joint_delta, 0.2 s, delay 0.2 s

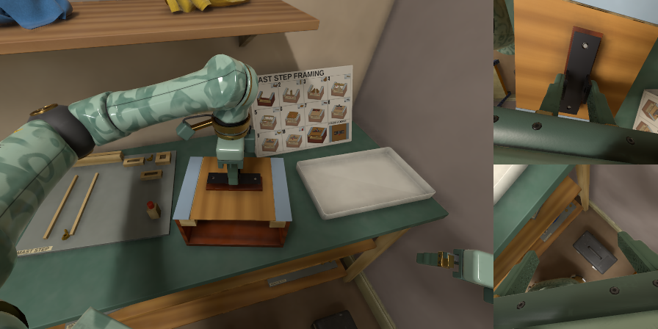R joints 35 68 -39 132 76 -95 82, 442 -311 103, 42 1 -91, 0 -100 -1, 110. L joints 82 39 -69 111 129 -132 45, 463 167 181, -1 1 -100, 95 32 0, 31. Torso joints 281. Base. Head 20 46. Camera 165 27 549, 65 24 -72, 34 -94 0

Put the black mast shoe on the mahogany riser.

L486499502499482506492469 B500500500
